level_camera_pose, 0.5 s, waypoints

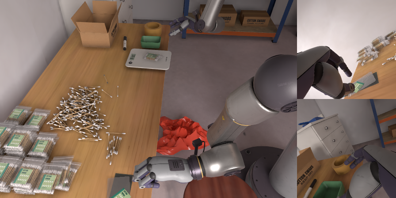R 117 589 1182, -87 48 11, 12 -1 99, 89, tips 16 -1 137, 27 104 138, 6 104 138, -11 30 88. L -31 636 338, -64 76 -8, 76 65 9, 0, tips 17 -35 137, 24 -67 138, 5 -37 99, -11 -31 88. Camera 695, -1 68 73, 100 1 0
R529647546413548511512499599089t500500500i500500500m500500500r500500500 L492659335436576492576565509000t500500500i500500500m500500500r500500500

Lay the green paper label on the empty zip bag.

L507642336436576492576564509000
